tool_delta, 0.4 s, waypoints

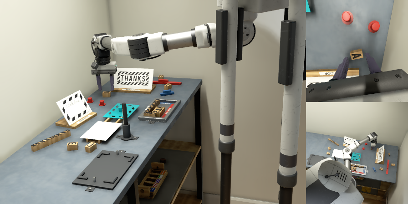R -259 637 1822, 0 100 0, -99 0 12, 48. Base. Camera 681, -2 37 93, 100 6 0

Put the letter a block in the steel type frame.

R501500518500500501500 B500500500
